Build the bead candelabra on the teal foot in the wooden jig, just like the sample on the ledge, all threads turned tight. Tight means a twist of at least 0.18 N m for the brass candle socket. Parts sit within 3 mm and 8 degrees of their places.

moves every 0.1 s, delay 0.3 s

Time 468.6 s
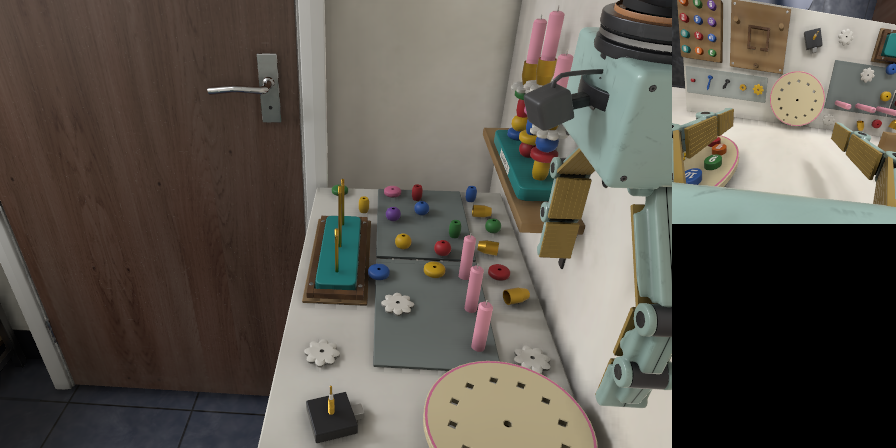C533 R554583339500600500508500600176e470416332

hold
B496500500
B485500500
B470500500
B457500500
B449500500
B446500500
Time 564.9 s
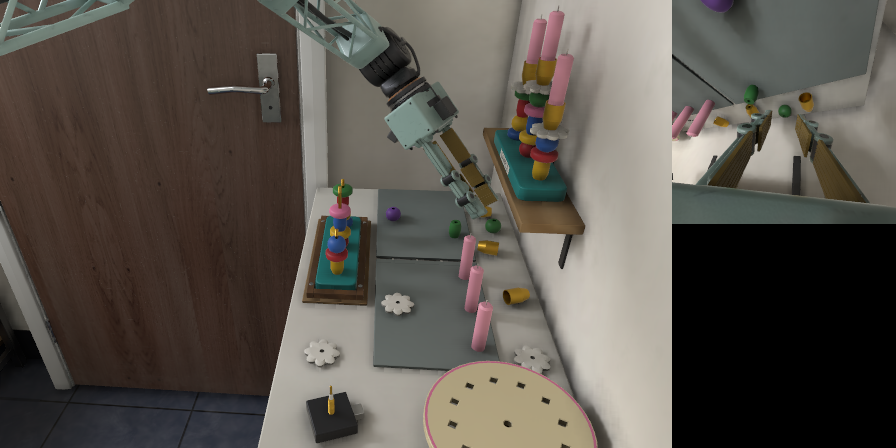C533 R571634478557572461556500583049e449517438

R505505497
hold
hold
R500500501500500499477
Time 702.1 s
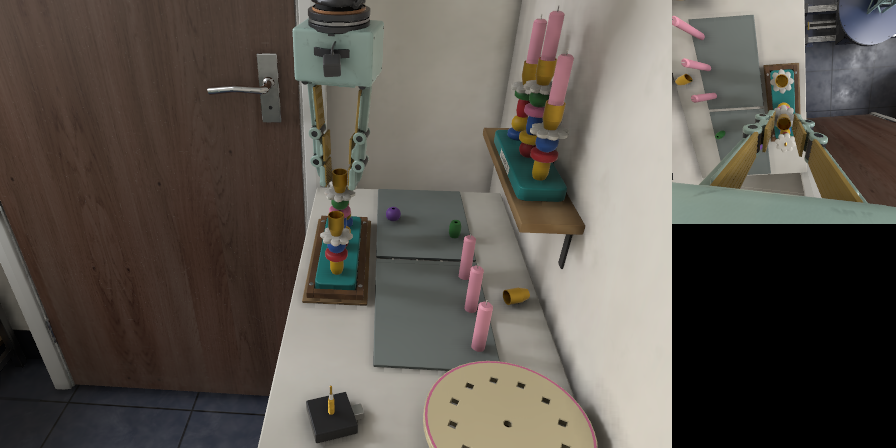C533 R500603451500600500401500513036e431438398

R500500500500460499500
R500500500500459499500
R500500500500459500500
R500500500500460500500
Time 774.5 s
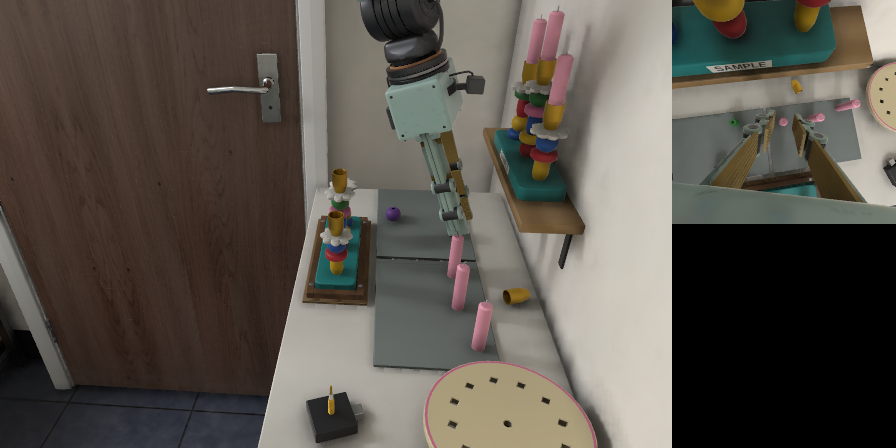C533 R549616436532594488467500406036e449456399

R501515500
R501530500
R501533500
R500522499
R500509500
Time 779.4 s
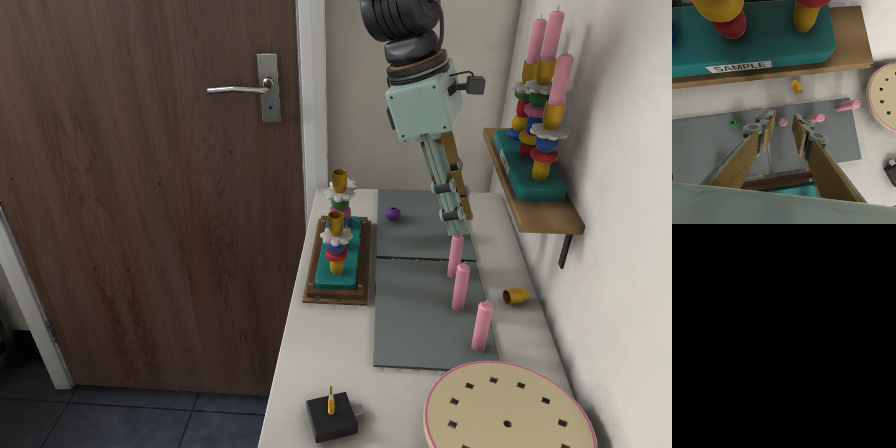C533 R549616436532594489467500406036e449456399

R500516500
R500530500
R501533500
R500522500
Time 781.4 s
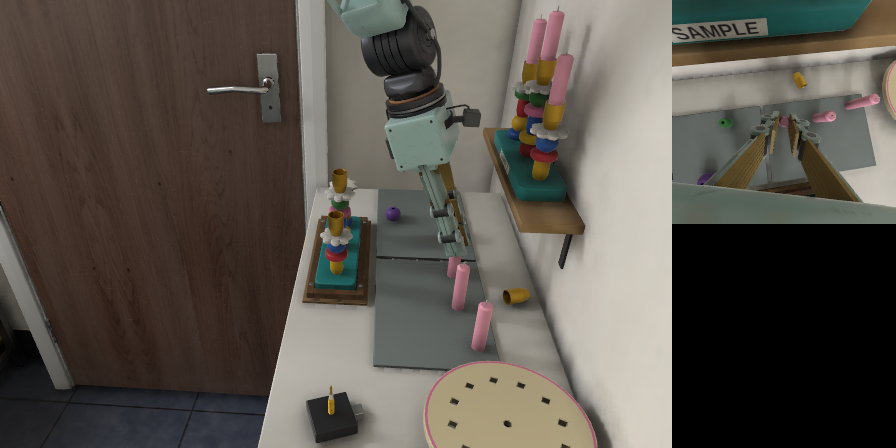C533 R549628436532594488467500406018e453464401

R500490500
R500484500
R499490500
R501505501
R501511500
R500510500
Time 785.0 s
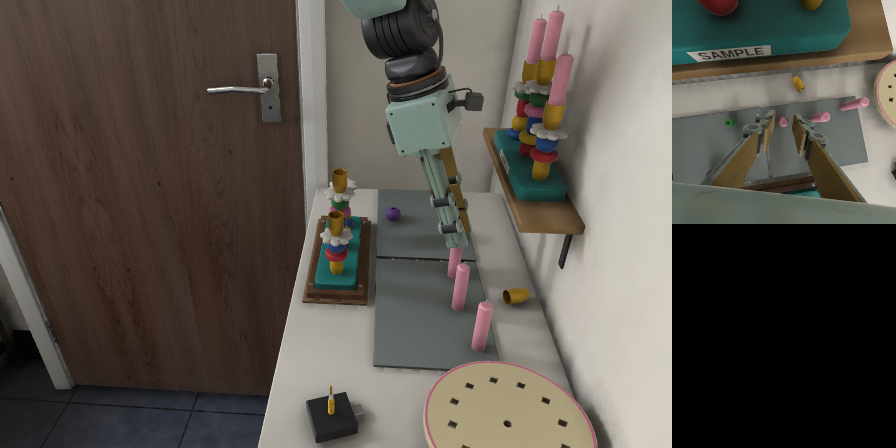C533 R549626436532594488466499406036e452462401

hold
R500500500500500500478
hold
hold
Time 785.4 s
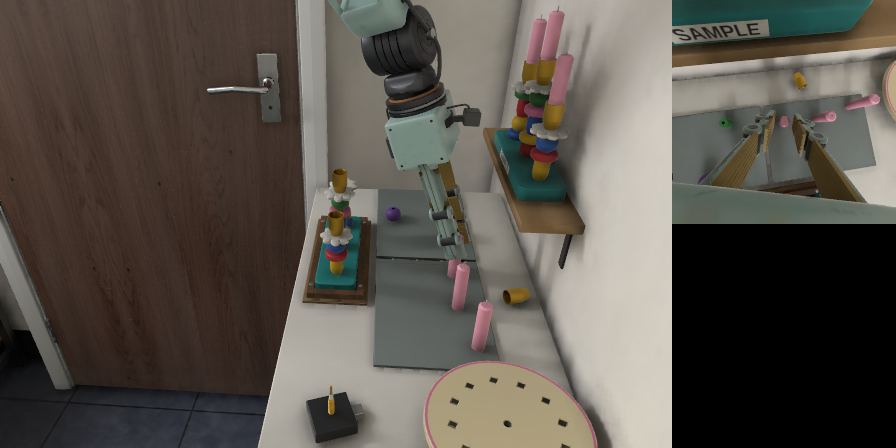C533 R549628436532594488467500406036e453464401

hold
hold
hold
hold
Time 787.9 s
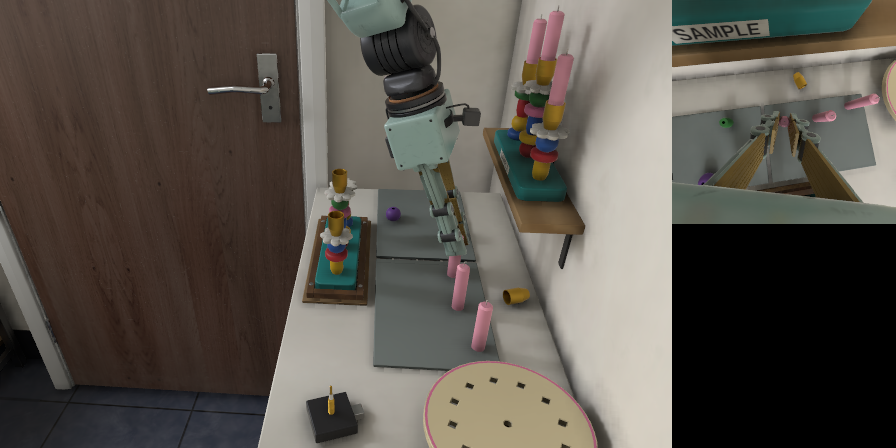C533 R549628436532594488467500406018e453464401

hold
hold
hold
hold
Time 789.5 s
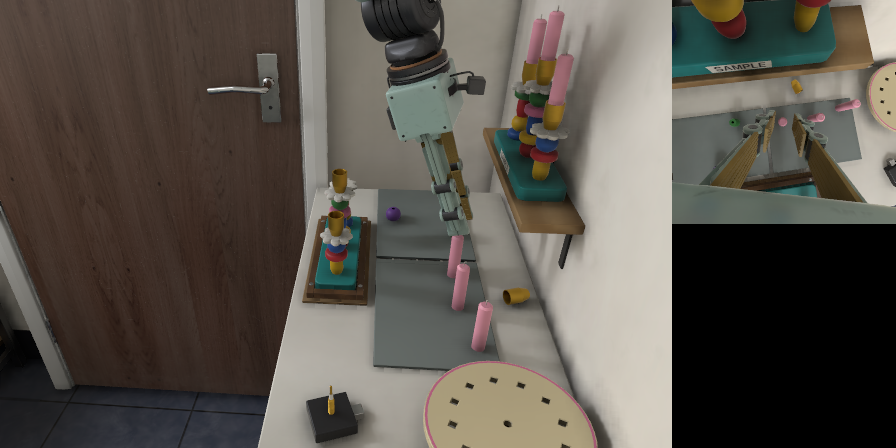C533 R549616436532594489467500406036e449456399

R500530501
R501533501
R500522500
R500509500
hold
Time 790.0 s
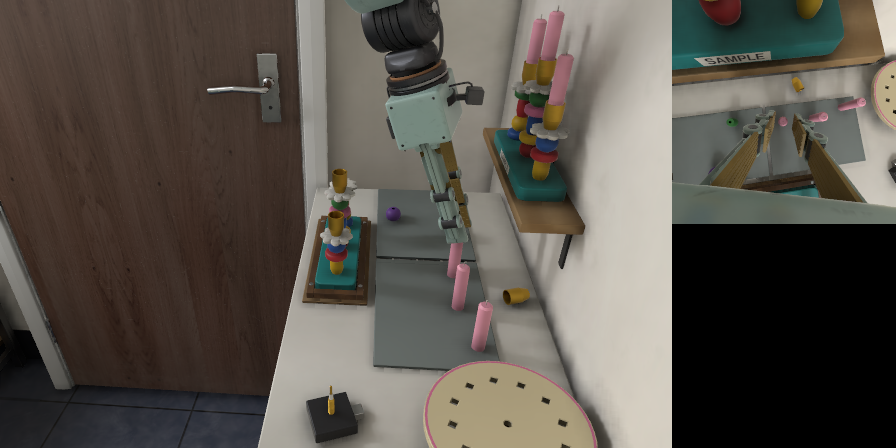C533 R549626436532594488467500406036e452462401

hold
R500500500500500500478
hold
hold
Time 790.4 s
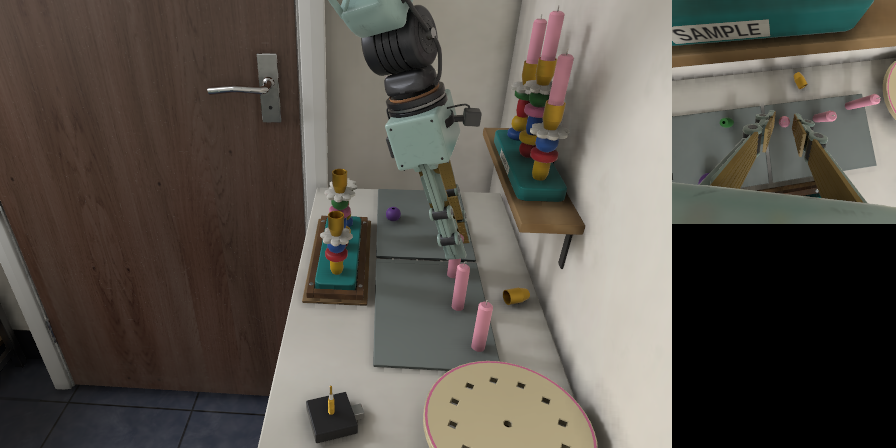C533 R549628436532594489467500406036e453464401

hold
hold
hold
hold
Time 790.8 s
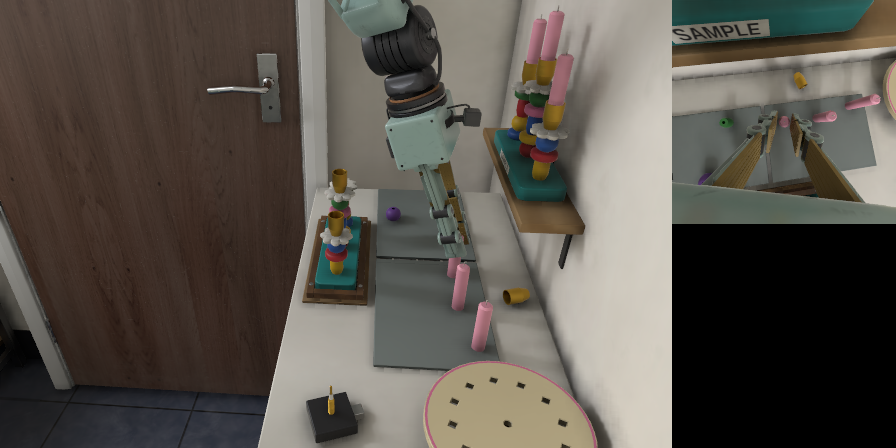C533 R549628436532594489467500406019e453464401

R500500500500500500493
R500500500500500500504
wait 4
R500491500
R500484500
R499490499
R500504499
R501511500
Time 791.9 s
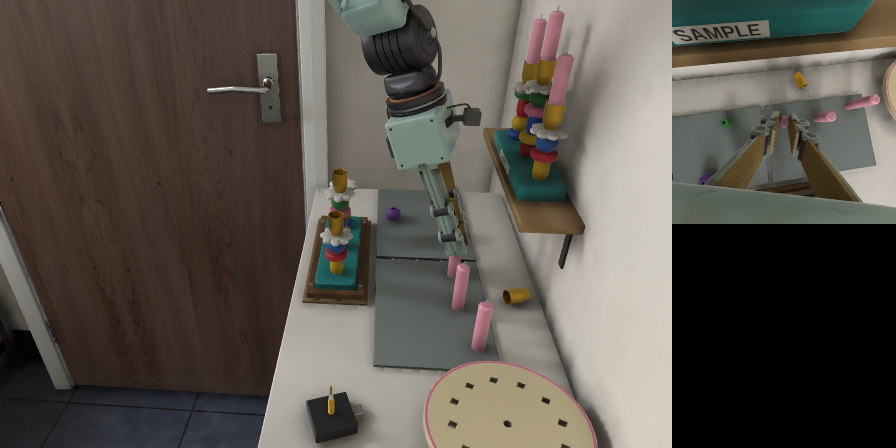C533 R549624436532594489467500406018e452462401

R500510500
hold
R500503500
hold
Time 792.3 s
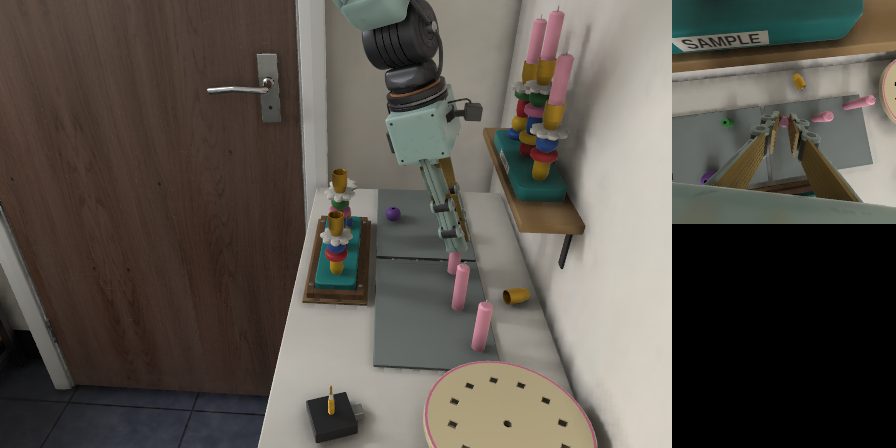C533 R549627436532594489467500406018e453463401

hold
R500500500500500500511
hold
hold
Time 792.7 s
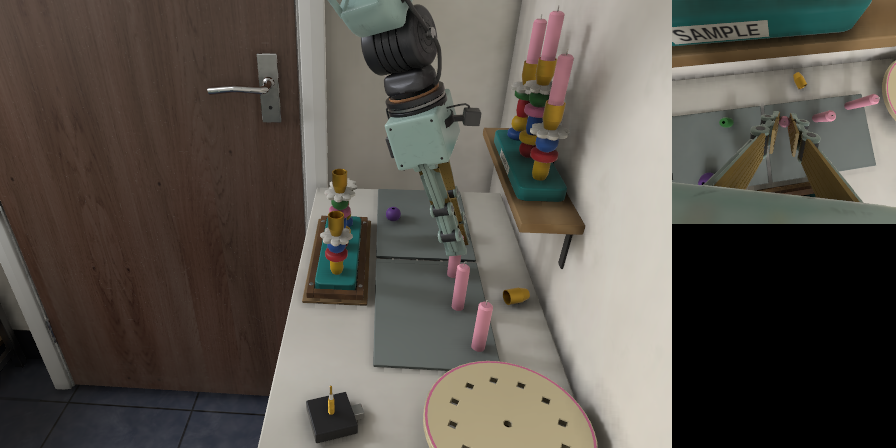C533 R549628436532594489467500406018e453464401

hold
hold
hold
hold
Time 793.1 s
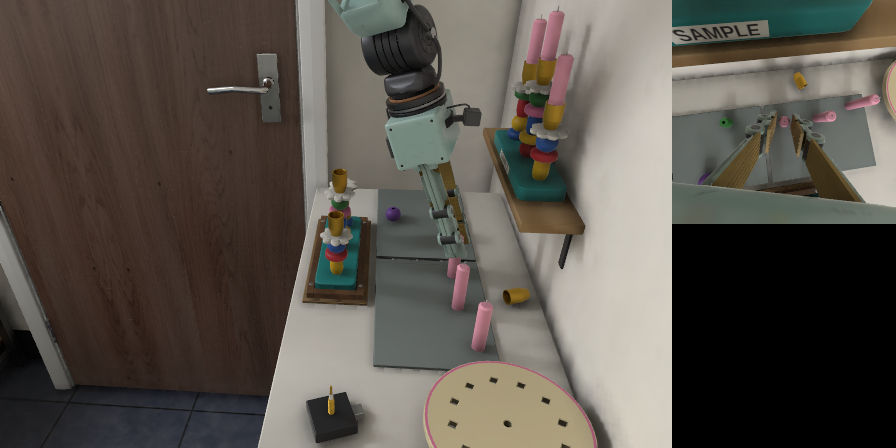C533 R549628436532594489467500406030e453464401

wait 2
R500483500
R500468500500500500506
R499466500
R500480500
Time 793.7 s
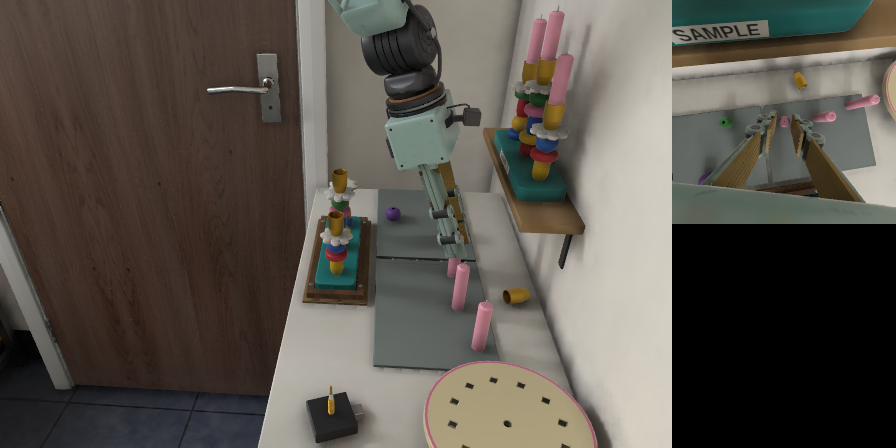C533 R549628436532594489467500406030e452462401

R500493499
hold
hold
hold
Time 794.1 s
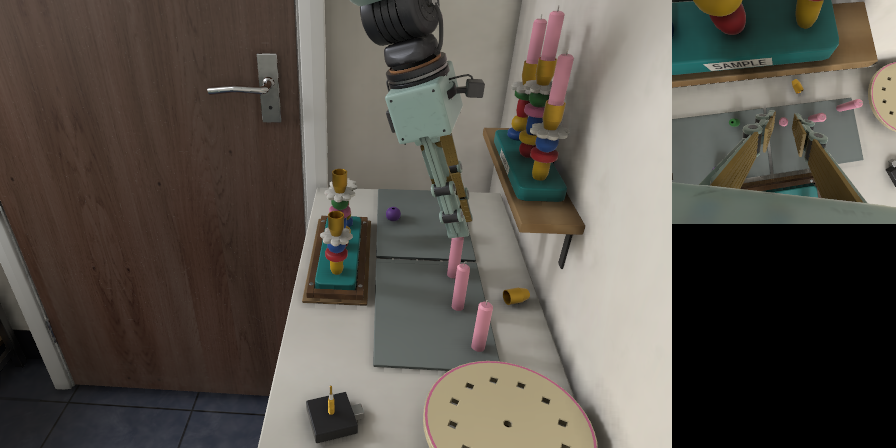C533 R549616436532594489467500406036e449456399

hold
hold
R500515501
R500530501
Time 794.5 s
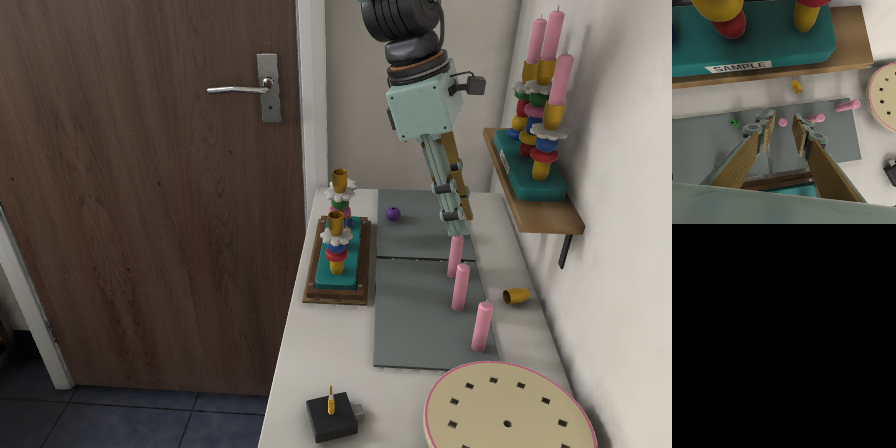C533 R549616436532594489467500406036e449456399

R501533501
R500522500
R499509500
hold
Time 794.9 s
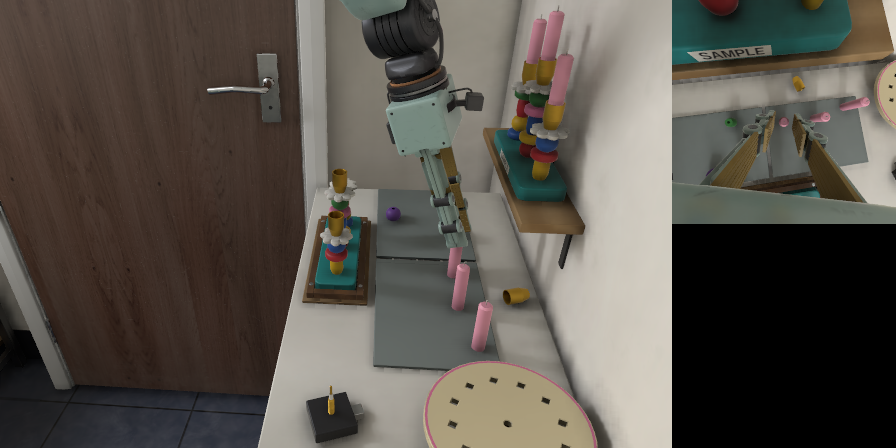C533 R549626436532594488467500406036e452462401

hold
R500500500500500500478
hold
hold
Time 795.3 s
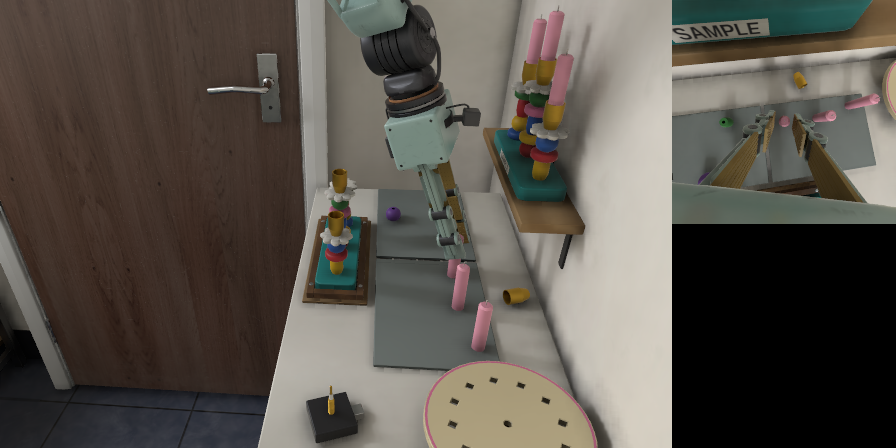C533 R549628436532594489467500406036e452464401

hold
hold
hold
R500500500500500500493
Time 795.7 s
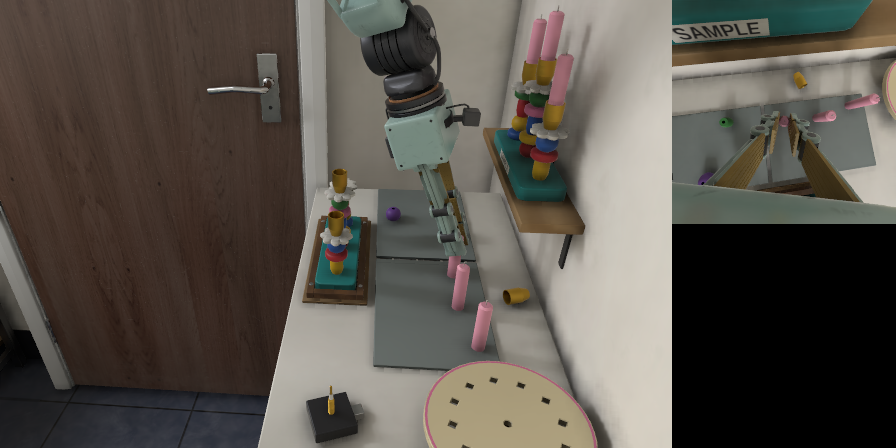C533 R549628436532594489467500406018e453464401

R500500500500500500504
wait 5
R500491500
R500484500
R499490500
R500504500
R501511500
R500510500
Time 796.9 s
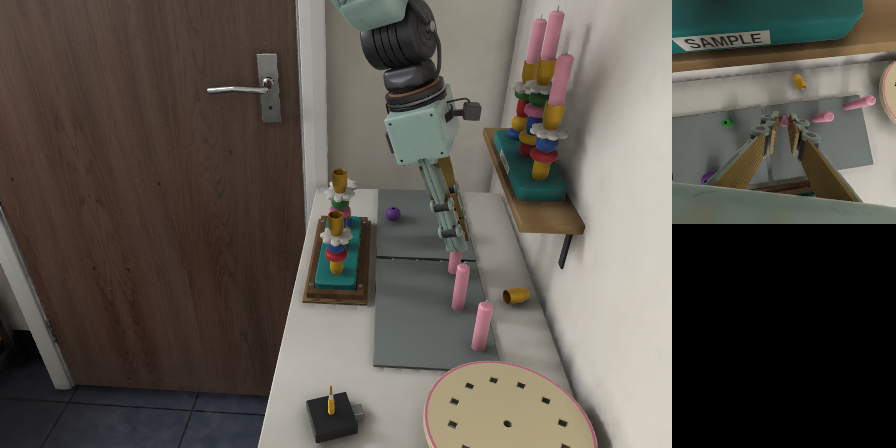C533 R549624436533594489467500406018e451461401

hold
R500503500
hold
hold
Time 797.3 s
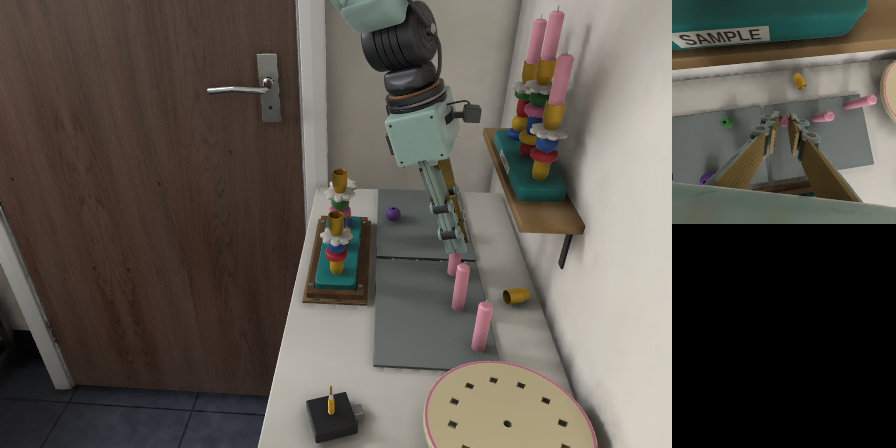C533 R549628436532594488467500406018e452464401

R500500500500500500511
hold
hold
hold
hold
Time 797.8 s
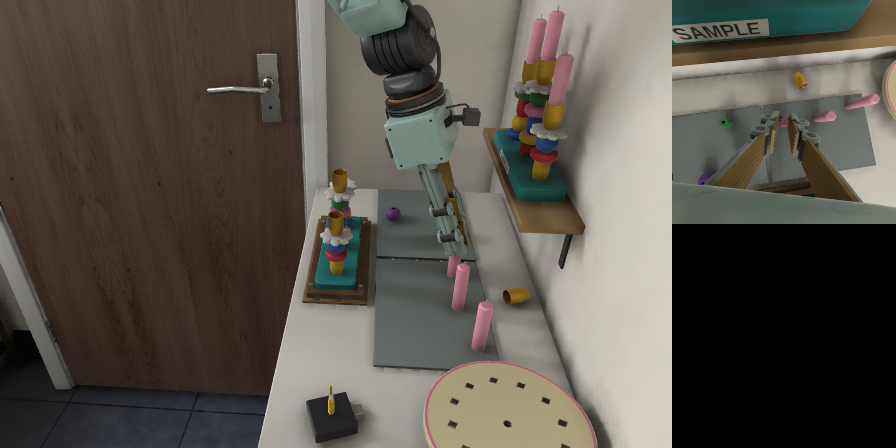C533 R549628436532594489467500406018e452464401

hold
R500483500
R500468500500500500506
R499467499
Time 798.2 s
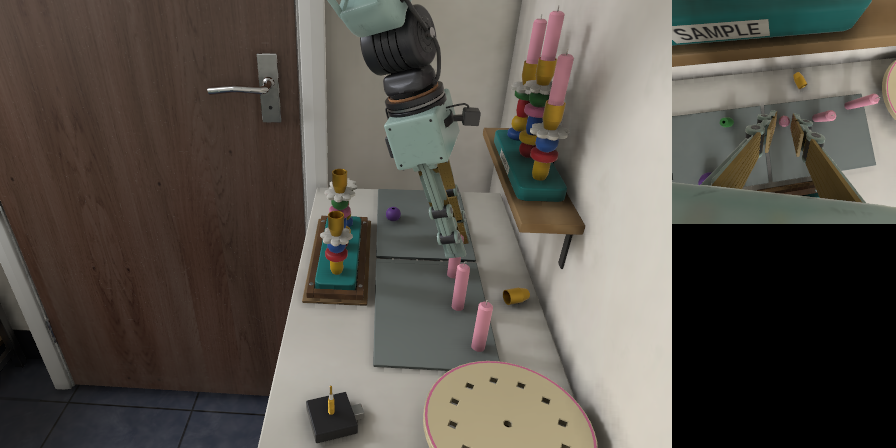C533 R549628436532594489467500406030e452464401

R500481500
R501493500
hold
hold
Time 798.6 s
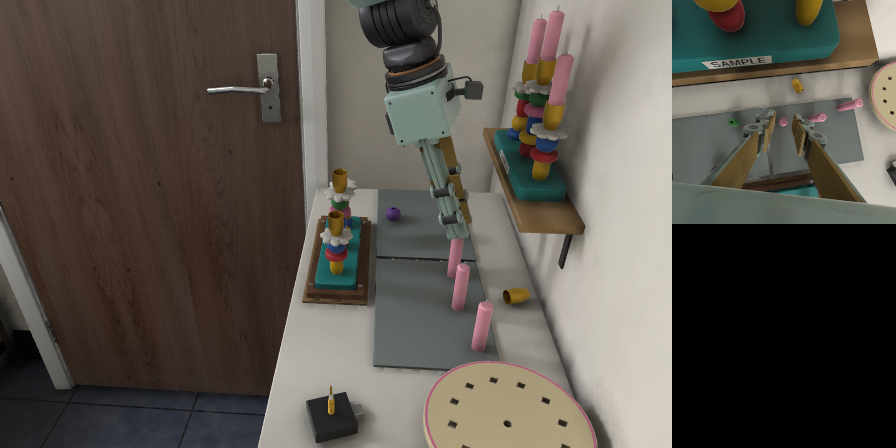C533 R549617436533594489467500406036e449457399

hold
hold
hold
R500515500
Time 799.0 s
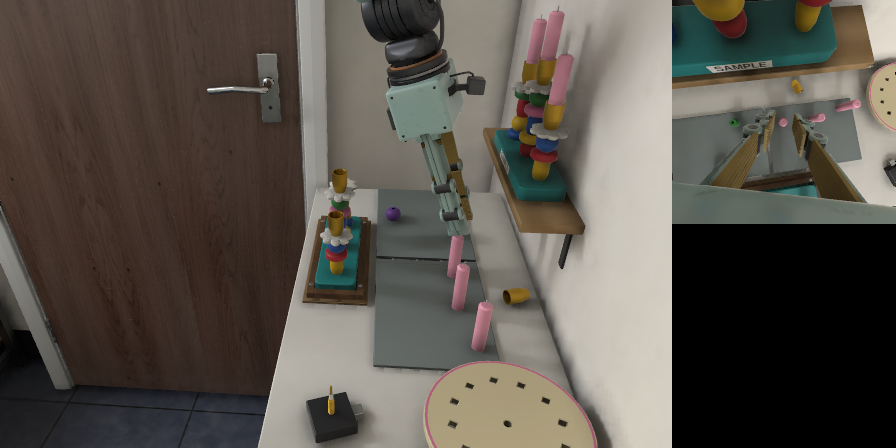C533 R549616436532594489467500406036e449456399

R500530500
R501533500
R500522500
R500509500
R499504500
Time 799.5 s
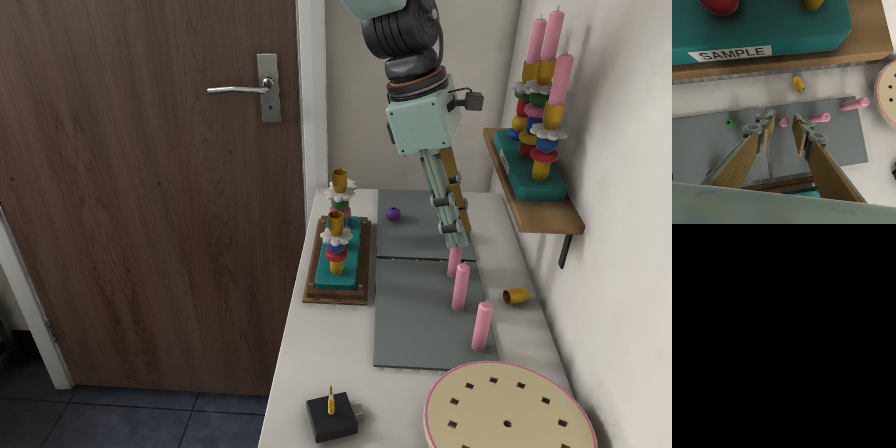C533 R549626436532594488467499406036e452462401

hold
R500500500500500500478
hold
hold
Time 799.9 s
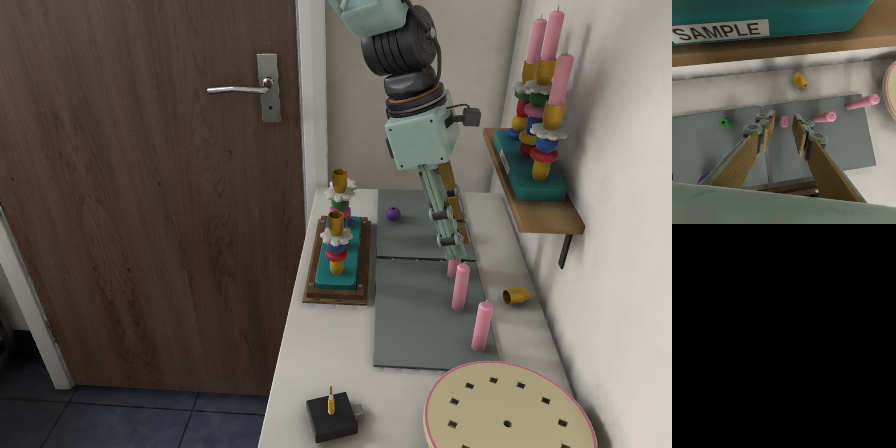C533 R549628436532594489467500406036e453464401

hold
hold
hold
hold
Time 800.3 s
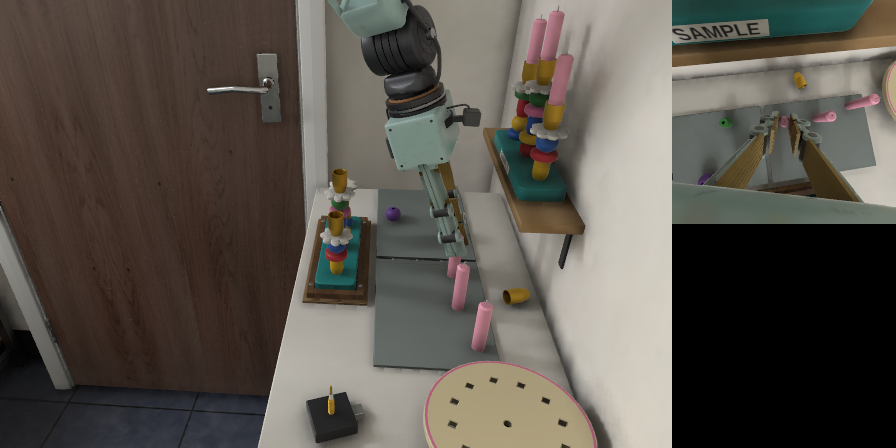C533 R549628436532594488467500406019e453464401

R500500500500500500493
R500500500500500500504
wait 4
R500491500
R500484500
R499489500
R500504500
R501512500
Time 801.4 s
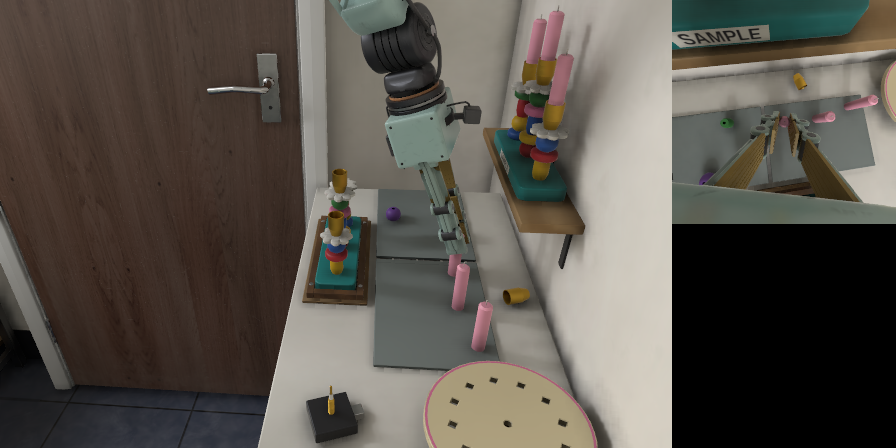C533 R549624436533594489467500406018e451462401

R501510500
R500506500
hold
hold
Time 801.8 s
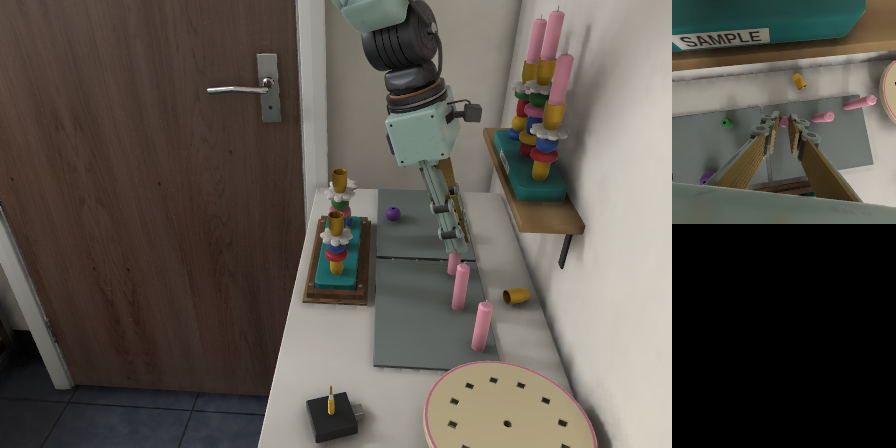C533 R549627436532594488467500406018e452463401

hold
R500500500500500500511
hold
hold
hold
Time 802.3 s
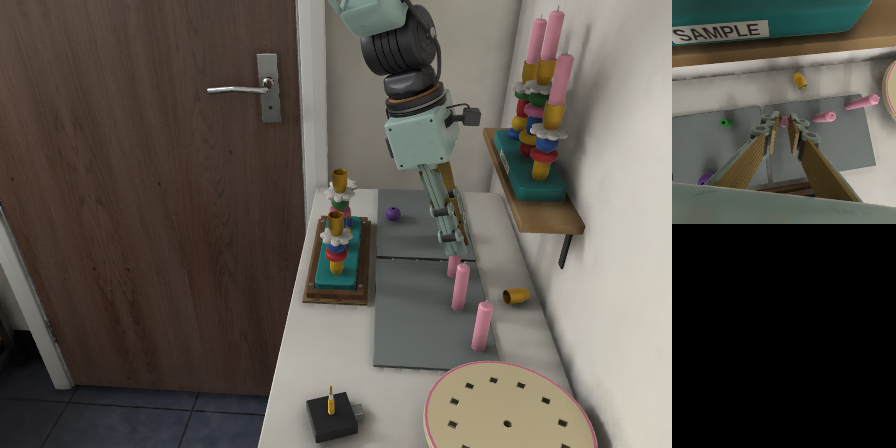C533 R549628436532594488467500406018e453464401

hold
hold
hold
R500483500
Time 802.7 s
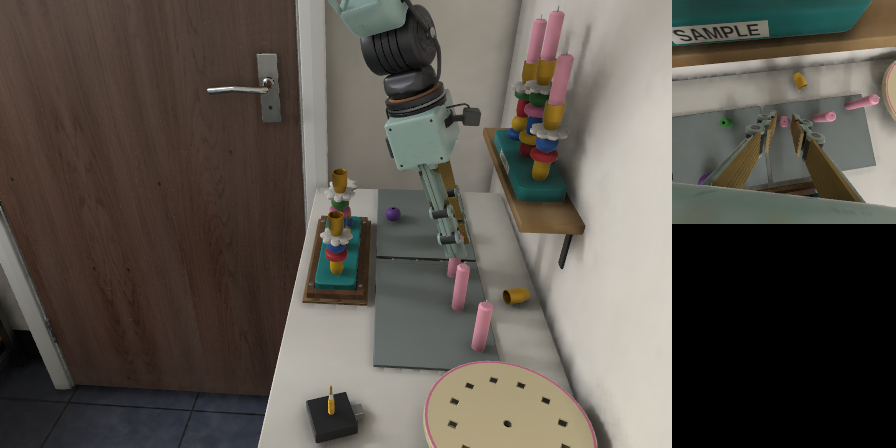C533 R549628436532594488467500406030e453464401

R500468500500500500506
R499467500
R500480500
R500493500
hold
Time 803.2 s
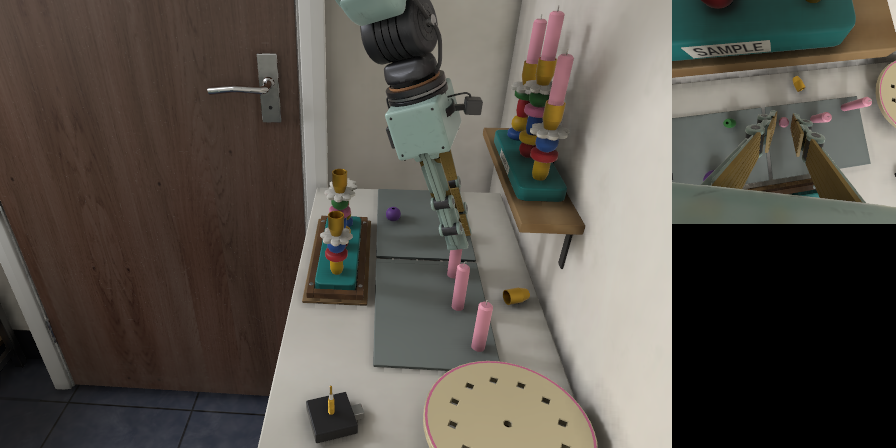C533 R549619436533594489467500406031e449457399

hold
hold
R500499500
hold
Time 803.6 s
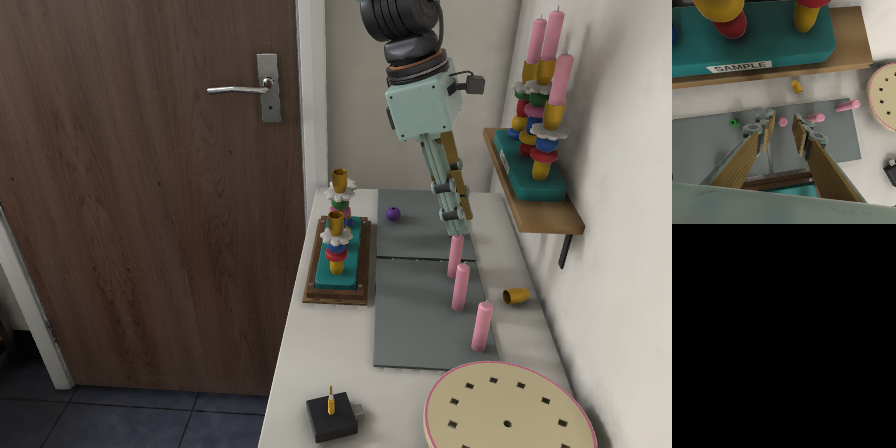C533 R549616436532594489467500406036e449456399

hold
R500516500
R500530500
R501533500
R500522500
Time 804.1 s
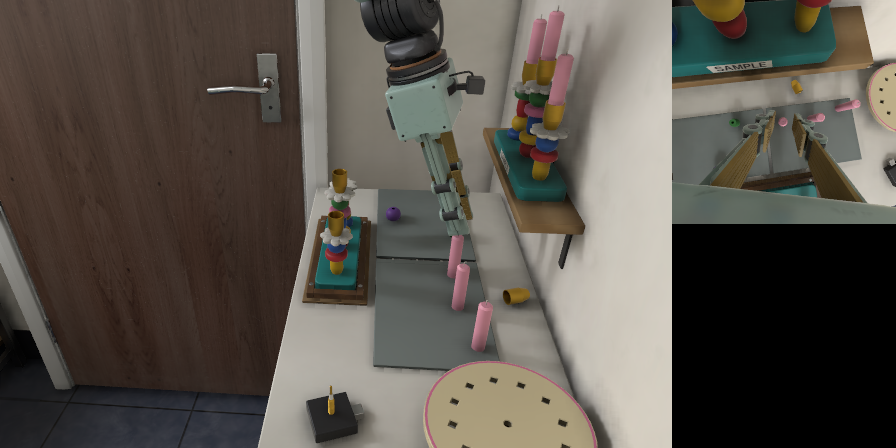C533 R549616436533594489467500406036e449457399

R500510500
hold
hold
R500499500500500500478
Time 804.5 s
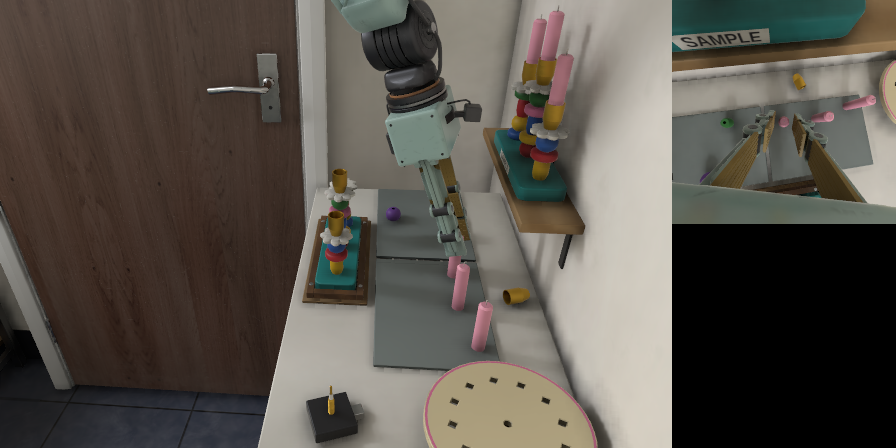C533 R549628436532594488467500406036e453464402

hold
hold
hold
hold
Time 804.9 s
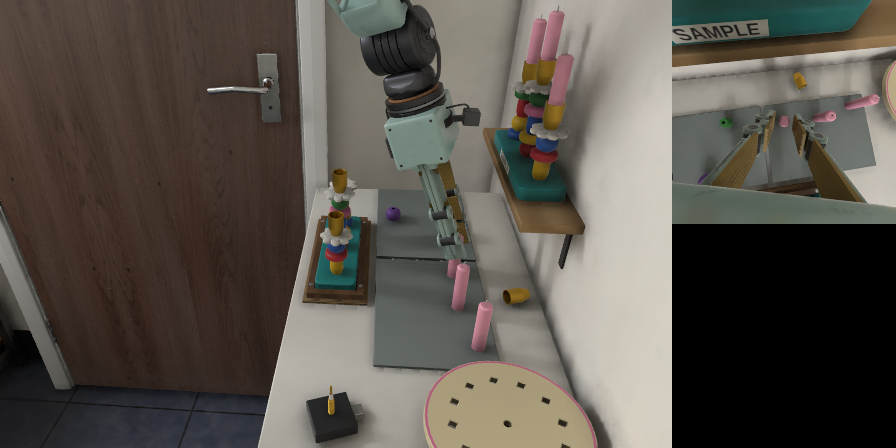C533 R549628436532594488467500406036e453464401

hold
hold
R500500500500500500493
R500500500500500500504
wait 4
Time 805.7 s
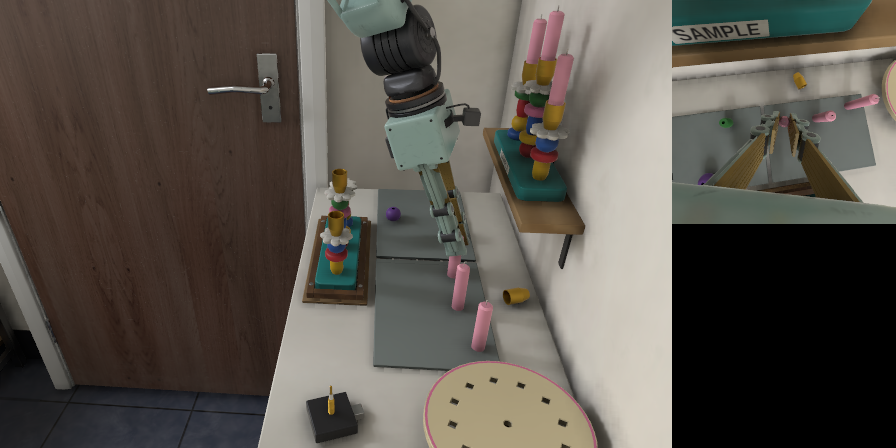C533 R549628436532594488467500406018e453464402

hold
R500491500
R500484500
R499490500
R500504500
R501512500
R501510500
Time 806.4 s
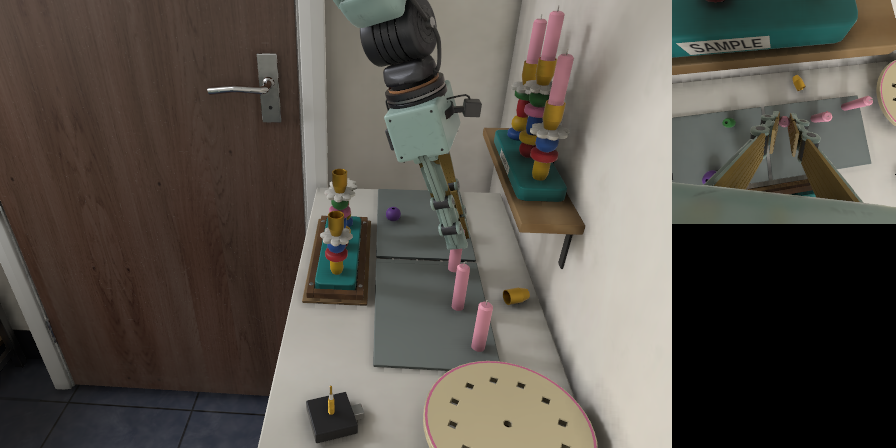C533 R549624436532594489467500406018e451461401

R500506500501500500500
hold
hold
hold
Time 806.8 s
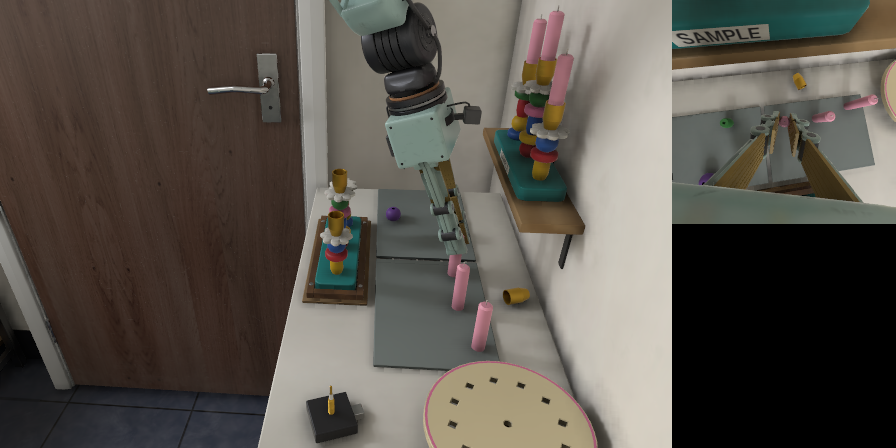C533 R549628436532594489467500406018e453464401

R500501500500500500511
hold
R500500500
hold
hold
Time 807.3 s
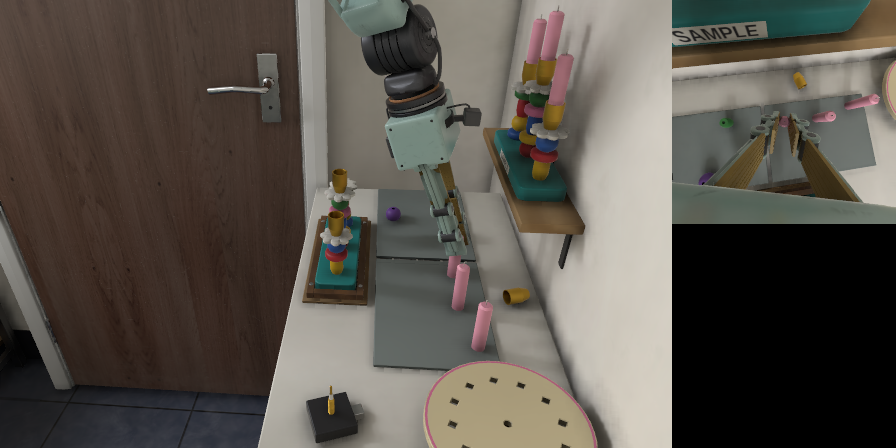C533 R549628436532594489467500406019e453464401

hold
hold
R500483500
R500468500500500500506
R499467500
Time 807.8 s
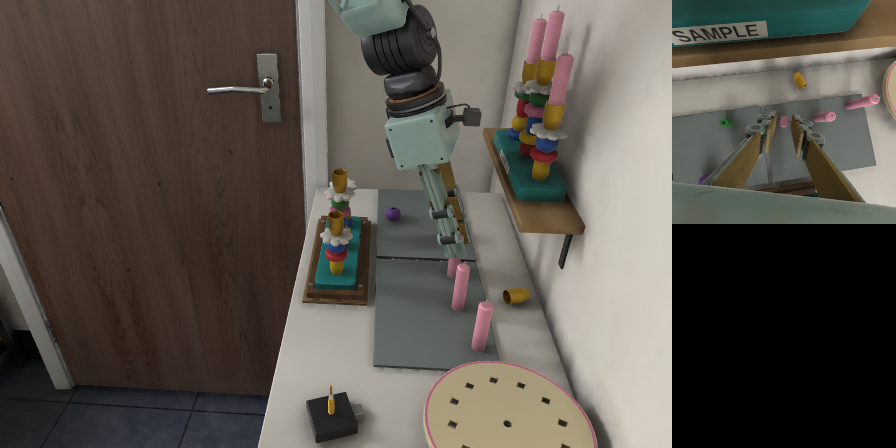C533 R549628436532594489467500406030e453463401

R500481500
R500493500
hold
hold
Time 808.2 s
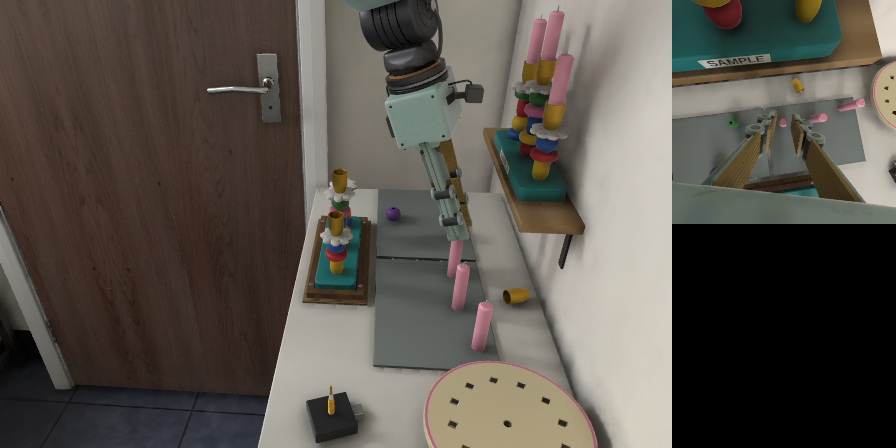C533 R549617436533594489467501406036e449456399

hold
hold
hold
R500516500
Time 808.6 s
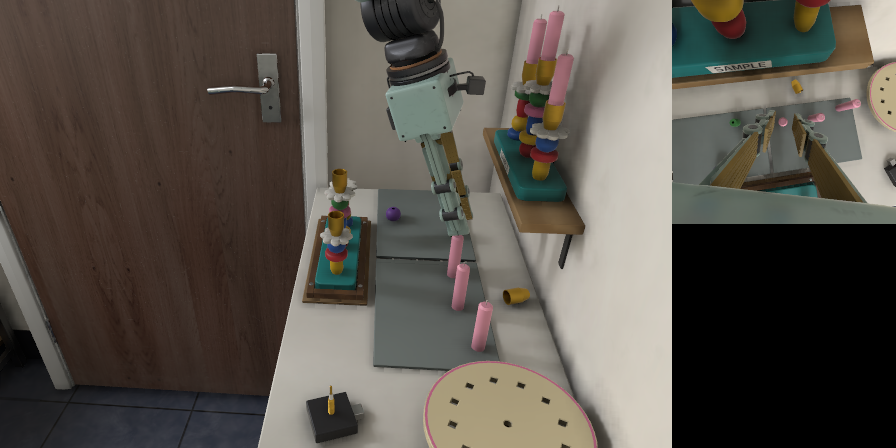C533 R549616436532594489467500406036e449456399

R501530500
R501533501
R500522500500500500500
R500509500
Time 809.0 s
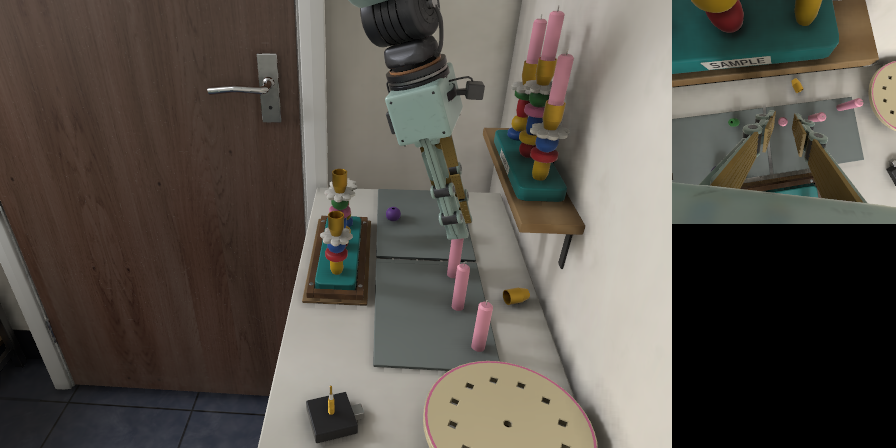C533 R549622436532594489467500406036e451460400

R500504500
hold
R500500500500500500478
hold
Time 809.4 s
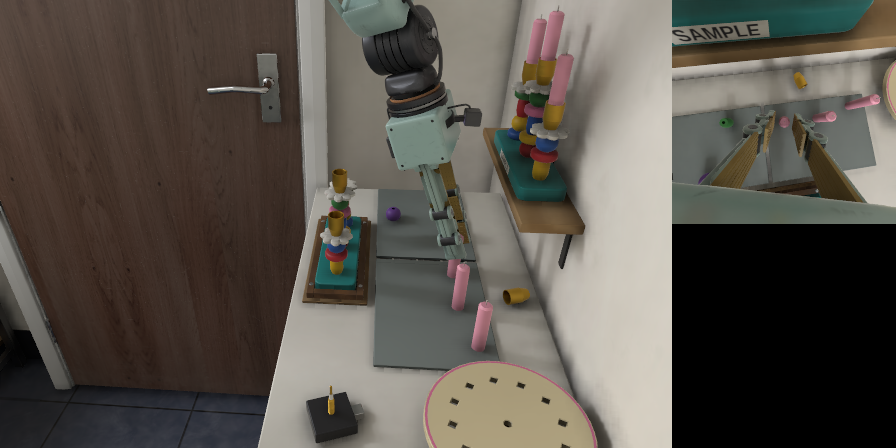C533 R549628436532594489467500406036e453464401

hold
hold
hold
hold
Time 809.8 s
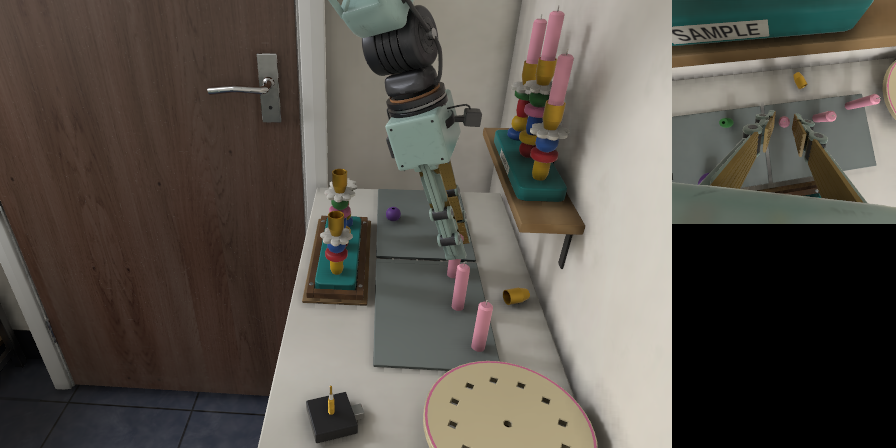C533 R549628436532594489467500406027e453464401

hold
R500500500500500500493
R500500500500500500504
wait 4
R500491500
R500484500
R499490500
R500504500
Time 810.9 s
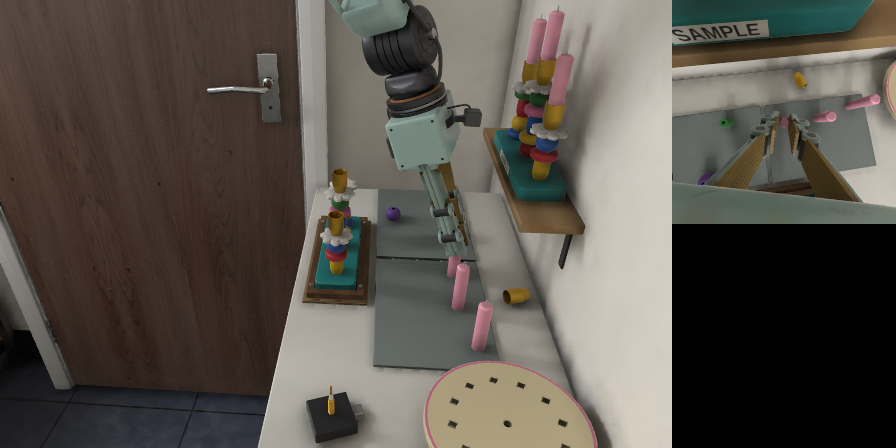C533 R549628436532594489467500406018e452463401

R501512500
R501510500
R500506500
hold
